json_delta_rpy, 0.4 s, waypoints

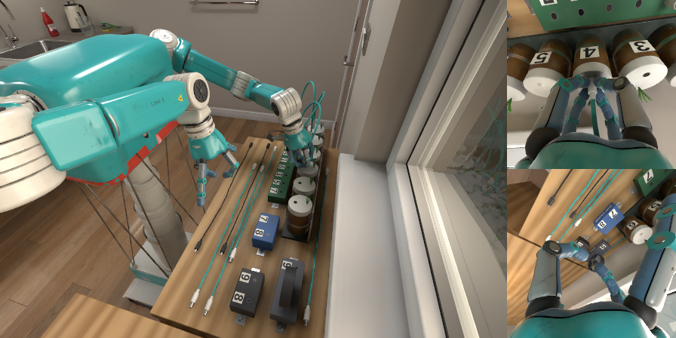R 411 -141 263, 20 0 -98, 98 -2 20, 17, tips 0 -15 111, 96 0 108, 0 16 111, -96 0 109. L 587 114 141, 33 0 -94, -59 78 -21, 10, tips 0 13 123, 12 0 123, 0 -10 123, -12 0 123. Base. Camera 628 -539 672, -24 72 -66, 96 29 -4

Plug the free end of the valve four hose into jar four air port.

{"right": {"position": {"x": -21.4, "y": -0.7, "z": -90.9}, "rotation": {"roll": -0.2, "pitch": 3.2, "yaw": 0.0}, "grip": 0.05, "thumb": {"thumb_x": 0.0, "thumb_y": 4.4, "thumb_z": -2.5}, "index": {"index_x": -4.9, "index_y": 0.0, "index_z": 4.2}, "middle": {"middle_x": 0.0, "middle_y": -8.2, "middle_z": -4.9}, "ring": {"ring_x": 4.0, "ring_y": 0.0, "ring_z": 4.0}}, "left": {"position": {"x": -4.9, "y": 0.3, "z": 3.2}, "grip": 0.30, "thumb": {"thumb_x": 0.0, "thumb_y": 15.5, "thumb_z": -0.4}, "index": {"index_x": 16.5, "index_y": 0.0, "index_z": -0.3}, "middle": {"middle_x": 0.0, "middle_y": -18.5, "middle_z": -0.3}, "ring": {"ring_x": -15.4, "ring_y": 0.0, "ring_z": -0.4}}, "base": {"forward": 0.1, "left": 0.0, "turn_left": 0.0}}
